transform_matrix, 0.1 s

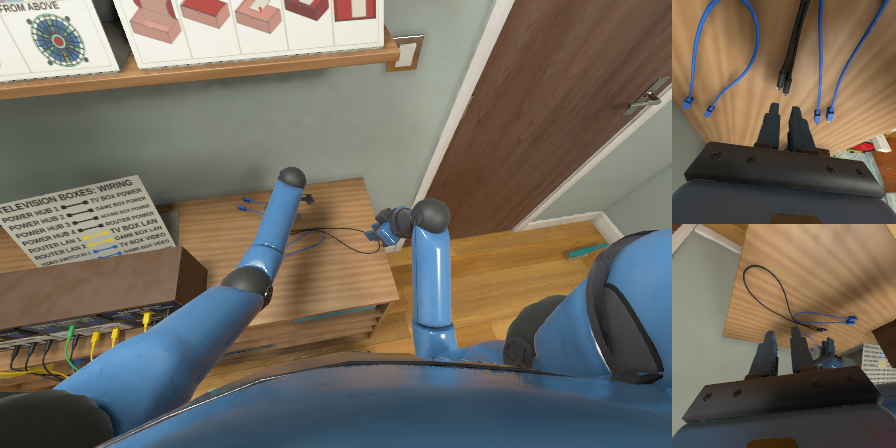R 451 -178 183, 40 32 -86, -64 77 -1, 22. L 584 111 68, -5 39 -92, -99 -11 0, 16. Base. Camera 98 -12 833, 52 -9 -85, -17 -99 0
right matrix: -0.656 -0.641 0.398 0.451 -0.556 0.767 0.319 -0.178 -0.510 -0.012 -0.860 0.183; gripper: 0.022
left matrix: 0.099 -0.994 -0.045 0.584 -0.912 -0.109 0.395 0.111 -0.397 0.002 -0.918 0.068; gripper: 0.016
base: 0.000 0.000 0.000

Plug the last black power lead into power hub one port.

right matrix: -0.656 -0.642 0.398 0.450 -0.556 0.767 0.320 -0.178 -0.510 -0.012 -0.860 0.183
left matrix: 0.112 -0.992 -0.049 0.585 -0.915 -0.122 0.385 0.109 -0.388 0.002 -0.922 0.059
